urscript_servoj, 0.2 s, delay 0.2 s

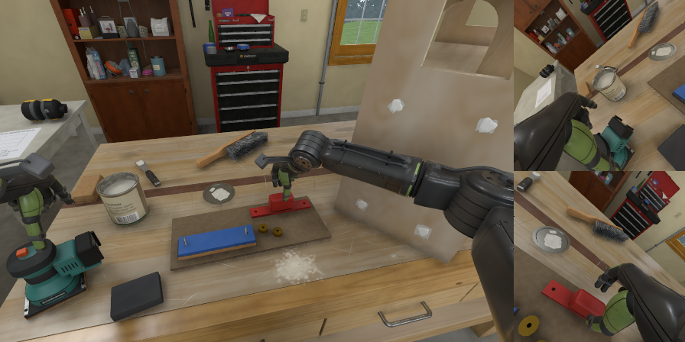R joints 83 40 -87 84 58 -61 49, 625 -200 92, 0 1 -100, 100 4 0, 48, tips 15 15 124, 24 78 125, 6 78 125, -10 40 66, -22 39 60. L joints 123 64 -116 112 76 -64 53, 502 288 206, -1 0 -100, -100 -1 1, 71, tips 15 12 123, 15 -105 124, 6 -43 74, -10 -40 66, -21 -39 60. Torso joints 432. Base. Head -12 36. Camera 109 -17 557, 79 -17 -59, -21 -98 0
servoj([1.4514, 0.7038, -1.5212, 1.4679, 1.0120, -1.0628, 0.8588]) # right
rq_move(128) # right
set_thumb([0.015, 0.015, 0.124]) # right
set_index([0.024, 0.078, 0.125]) # right
set_middle([0.006, 0.078, 0.125]) # right
set_ring([-0.010, 0.040, 0.066]) # right
set_little([-0.022, 0.039, 0.060]) # right
servoj([2.1467, 1.1115, -2.0317, 1.9618, 1.3270, -1.1133, 0.9213]) # left
rq_move(66) # left
set_thumb([0.015, 0.012, 0.123]) # left
set_index([0.015, -0.105, 0.124]) # left
set_middle([0.006, -0.043, 0.074]) # left
set_ring([-0.010, -0.040, 0.066]) # left
set_little([-0.021, -0.039, 0.060]) # left
set_torso([0.432])
set_base([0.000, 0.000, 0.0000])
set_head([-0.2090, 0.6297])

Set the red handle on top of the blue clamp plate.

servoj([1.3924, 0.7004, -1.5280, 1.4558, 0.9609, -1.0143, 0.8921]) # right
set_index([0.024, 0.079, 0.125]) # right
set_ring([-0.009, 0.041, 0.066]) # right
set_little([-0.021, 0.038, 0.060]) # right
set_index([0.016, -0.106, 0.123]) # left
set_ring([-0.010, -0.040, 0.065]) # left
